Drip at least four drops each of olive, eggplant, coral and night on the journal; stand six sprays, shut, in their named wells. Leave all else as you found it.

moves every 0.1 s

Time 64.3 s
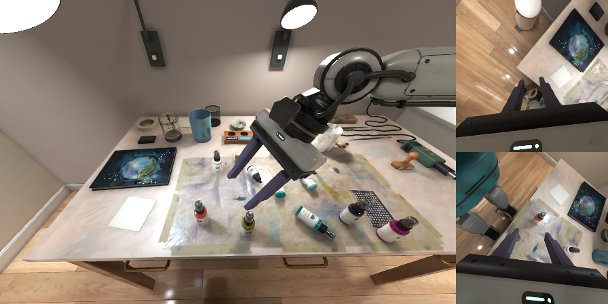C542 R507577301452587492458485589070e609511282 L383568283507598520565480573041e370520196 E498542

R512513489490514506500 L532505530507517501500
R512513489490514506500 L532506530507517501500
R512512490491513505500 L532506530508517501500
R511511491492512505500 L532505530508517502500
R508508493494509504500 L533505530507517502500
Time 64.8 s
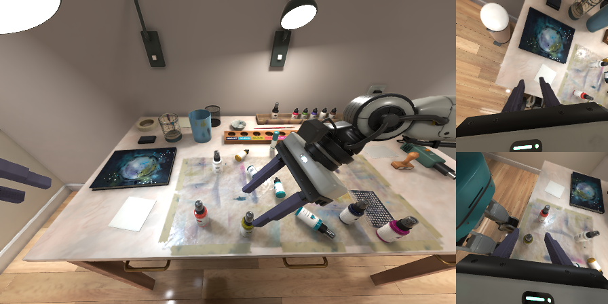C542 R513584296441580492483497598070e621520273 L401571300512595529586475545041e364529212 E498542

R505506496496505502500e508504491 L533505530508517502500
R502503498498502501500e502500496 L532506530508517503500
L532505530508516504500
L532505531509516504500
L532505530509516504500e507520537
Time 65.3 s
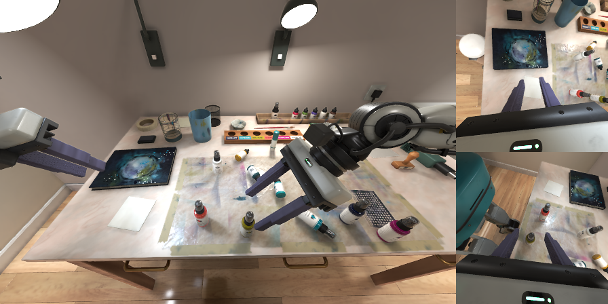C542 R514584295439579491486500599070e623521271 L420574318517590540597478509041e364547241 E498542

L532505529509516505500
L532504530509516505500
L532505529509515504500
L529504526508514504500
L521503519506510503500
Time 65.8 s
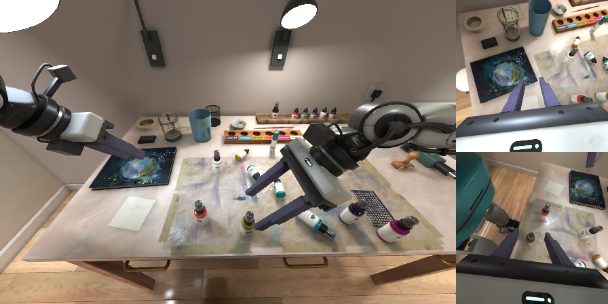C542 R514584295439579491486500599070e623521271 L435576331521586547597486481041e370554256 E498542

L513502512504506501500
L506501505502503500500
L502500501
hold
hold
hold
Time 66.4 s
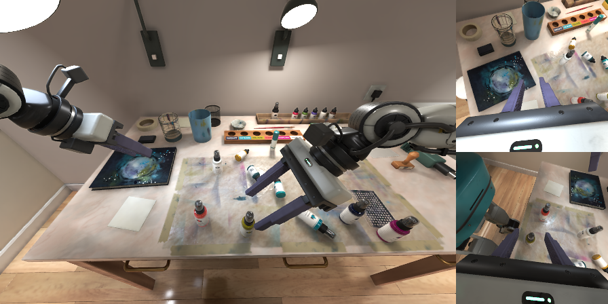C542 R514584295439579491485500599070e623521271 L438576333523585548597487477041e372555259 E498542

R498509500499500504492
R496519500498500509500
R494530499498500514500
R492537499498500517500
R492539499498500516492
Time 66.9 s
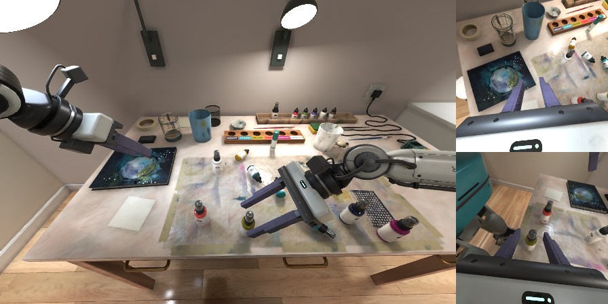C542 R510601295421561488485500599054e627538269 L438576333523585548597487477041e372555259 E498542

R494535500498501513500
R497525500499501508500
R499516500
R499507500
R500502499500500500500
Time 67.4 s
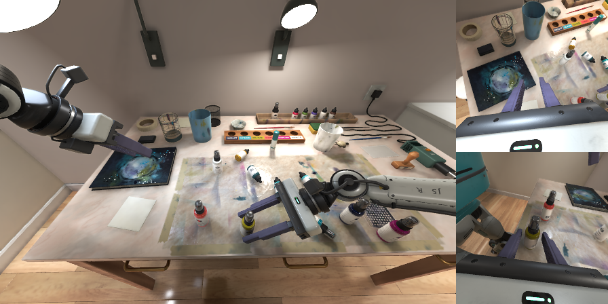C542 R509609295417555488486500599054e627545269 L438576333523585548597487477041e372555259 E498542

hold
R500500500500500500492
hold
hold
R500500500500500500492
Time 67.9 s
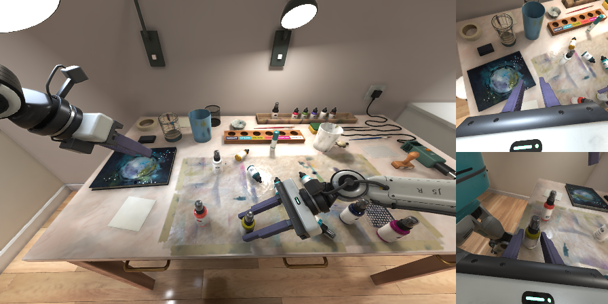C542 R509609295417554488486500599038e627545269 L438576333523585548597487477041e372555259 E498542

hold
R500500500500500500492
hold
R500500500500500500492
hold
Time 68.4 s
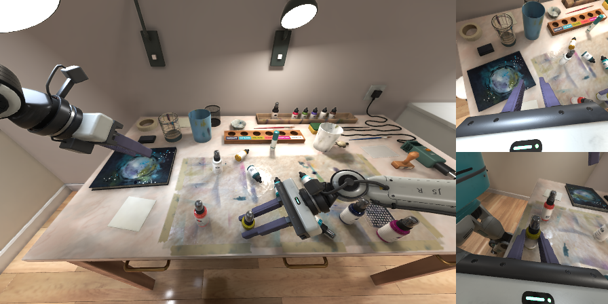C542 R509609295417554488486500599032e627545269 L438576333523585548597487477041e372555259 E498542

hold
hold
hold
R500493500
R500484501e501490499
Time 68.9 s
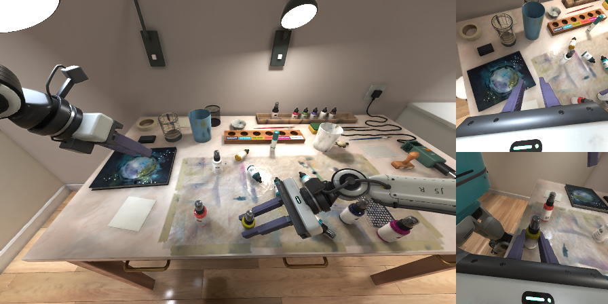C542 R509607295417554488486500599032e627544269 L438576333523585548597487477041e372555259 E498542

R496476507501500502500
R490472515503501505500 L500500500
R482477528505502508500
R475484539506504511500
R471490545507504513500
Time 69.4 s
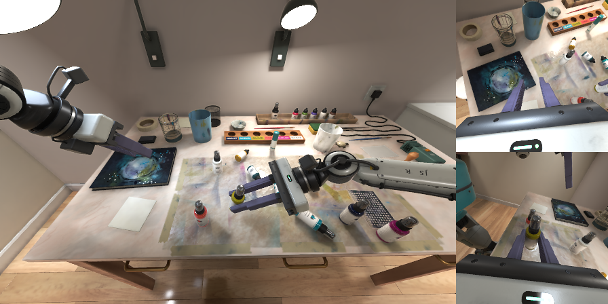C542 R500596309410543495490491599032e624545273 L438577334523585548597487477041e372555259 E498542

R470491547508505514500
R467492544508506512500
R463493539507508509500
R457492532507511505500e473505525
R453492527507513502500
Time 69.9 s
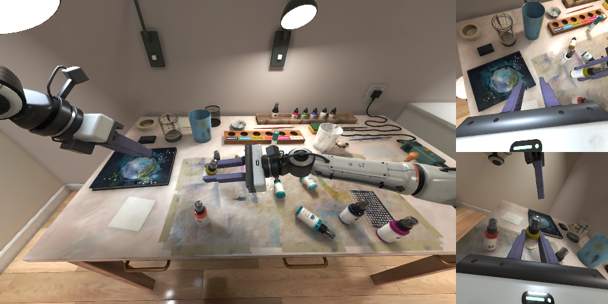C542 R479591330405527513507477597032e610557286 L438576333523585548597487477041e372555259 E498542

R452492523507513500500
R452492522507513499500
R452493522507514499500
R454495522506514498500
R462500518506513495500e442467520 Le500501500
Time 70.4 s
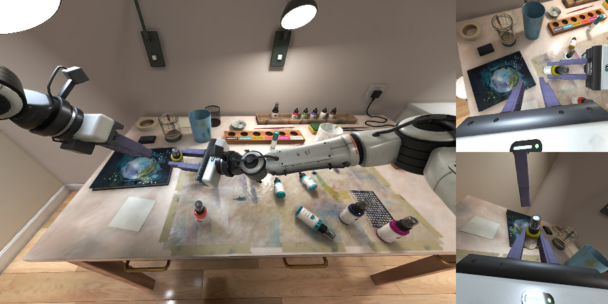C542 R453588342412526539529465589032e584543303 L438577333522585548597487477041e372555259 E498542

R470506515505512492500e443467512
R478514511504512489500
R484518508504512486500
R487519507503511485500
R489517506502510486500
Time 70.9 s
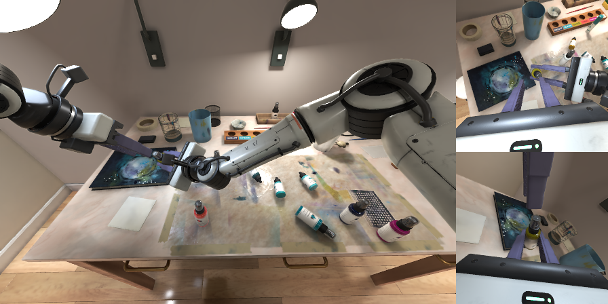C542 R442596347429541558537451579032e553525305 L438576334523585548597487477041e372555259 E498542

R492512504502508490500
R496507502502505494500e479497495
R499503501e493502499
R499501500e499501500
hold
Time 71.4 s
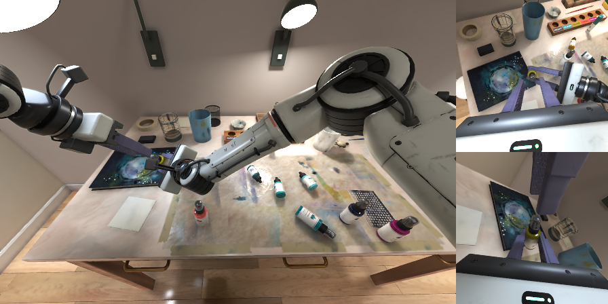C542 R440599348437545563538447576032e542521302 L438576333523585548597487477041e372555259 E498542

hold
hold
L502508505500498499500
L504517509499496498500
L507526514498495498500
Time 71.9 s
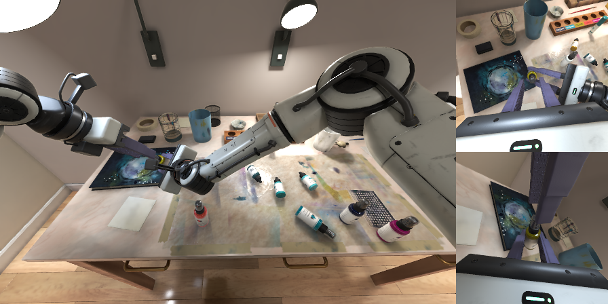C542 R440599348437545563538447576032e542521302 L439581336522585548597485481041e373557259 E498542

L508529516499494497500
L507523512500496498500
L504512507500498499500
L501504503
L500502501
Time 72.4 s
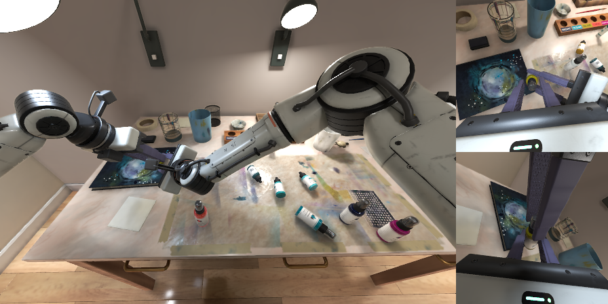C542 R440599348436545563538447576032e542521302 L441590341522585548597482486041e376562262 E498542

hold
L500500500500500500494
hold
hold
hold
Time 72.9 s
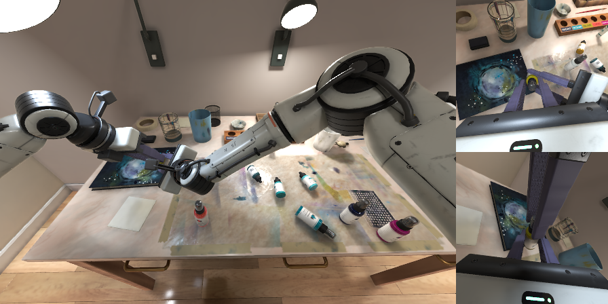C542 R440599348436545563538447576032e542521302 L441590341522585548597482486035e376562262 E498542

L500499500500500500494
hold
L500500500500500500494
hold
L500500500500500500494
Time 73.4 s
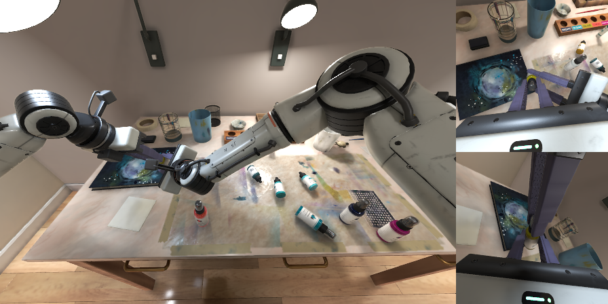C542 R440599348436545563538447576032e542521302 L441590341522585548597482486023e376562262 E498542

hold
L500500500499497498500
L500500500495481489500
R501500500500501500500 L500500500490463479500
L500500500488454474500
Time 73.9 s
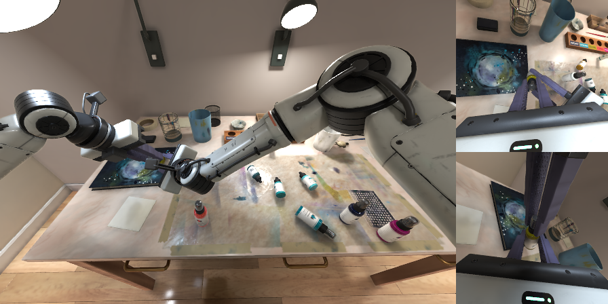C542 R441599348437545563537447576032e542521302 L441590341523585548590463524023e376563262 E498542

R500500500 L500500500488453474500
L500500500488453474500
L500500500488453474500
R500500500 L500500500488453474500
L500500500488454474500
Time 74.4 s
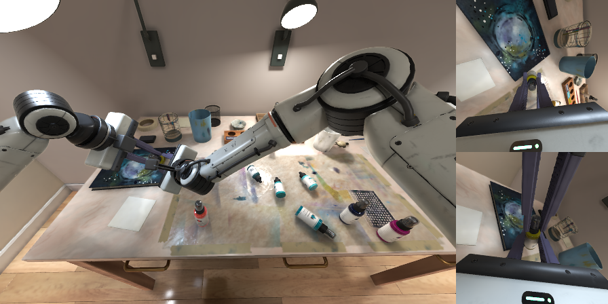C542 R441599348437545563538447576032e542521302 L441590341522585548512449585023e379568263 E498542

L500500500488454474500
L500499500488453474500
L500499500488453474500
L500500500488453474500
L500500500488453474500
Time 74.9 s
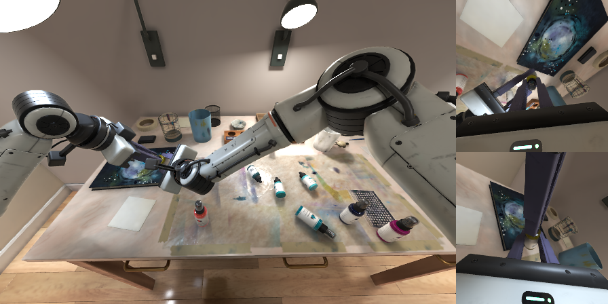C542 R441599348437545563538447576032e542521302 L441589341522585548422485561023e383574264 E498542

L500500501488454474500
L500500501488454474500
L500499501488453474500e507507502
L500499500488453474500e501500500
L499499500488453474500e501501500
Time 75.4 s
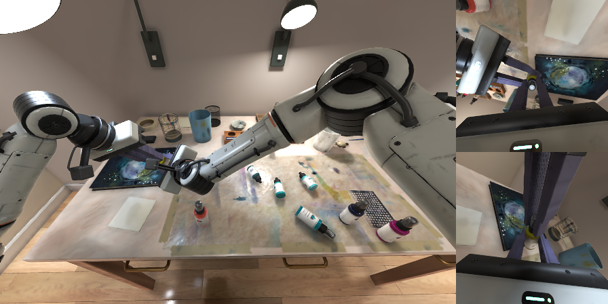C542 R441599348437545563538447576032e542522302 L442590341522585548410536477023e387579265 E498542

L499500500488454474500e499499500
L499500501488454474500e501502501
L499499501488453474500e500500500
L499499500488453474500e501500500
L499499500488453474500e500500500
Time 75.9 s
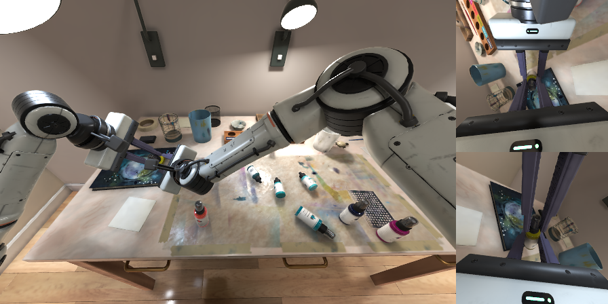C542 R440599348437545563538447576032e542522302 L441590341522585548496550413023e388580265 E498542

L500500500489456476500
L500500501493473485500
hold
L499500500500498499500
hold
